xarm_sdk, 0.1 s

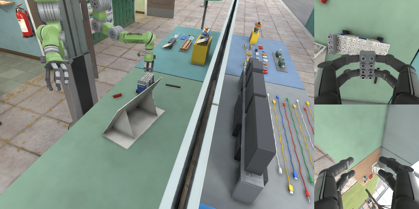R 563 -503 394, 63 -39 -67, 76 13 64, 59, tips 19 -38 147, 18 38 147, -18 37 146, -18 -38 146. L 520 229 160, 0 2 -100, -42 91 1, 27, tips 19 23 129, 18 -20 130, -18 -20 130, -18 22 130. Base. Camera 1347 -862 880, -44 66 -61, 81 58 5
right.set_servo_cartesian([563.1, -503.3, 393.6, 136.3, 22.2, 79.6])
right.set_gripper_position(401)
right.move_thumb(18.5, -37.7, 146.6)
right.move_index(18.4, 37.7, 146.5)
right.move_middle(-18.4, 37.4, 146.2)
right.move_ring(-18.4, -37.7, 146.4)
left.set_servo_cartesian([520.1, 229.2, 160.3, 179.2, 0.4, -155.0])
left.set_gripper_position(179)
left.move_thumb(19.4, 22.6, 129.2)
left.move_index(18.4, -19.9, 129.5)
left.move_middle(-18.4, -20.1, 129.5)
left.move_ring(-18.4, 21.7, 129.9)
base.move(0.0, 0.0, 0.0)

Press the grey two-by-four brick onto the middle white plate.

right.set_servo_cartesian([563.3, -503.4, 393.5, 136.3, 22.3, 79.7])
right.set_gripper_position(404)
right.move_thumb(18.5, -37.9, 146.8)
right.move_index(18.4, 38.1, 146.5)
right.move_middle(-18.4, 37.6, 146.3)
right.move_ring(-18.4, -37.3, 146.5)
left.set_servo_cartesian([514.9, 205.6, 138.9, 179.2, -0.2, -162.0])
left.set_gripper_position(76)
left.move_thumb(18.3, 6.4, 120.6)
left.move_index(17.4, 7.2, 112.5)
left.move_middle(-19.4, 7.6, 111.6)
left.move_ring(-19.4, -8.3, 109.9)
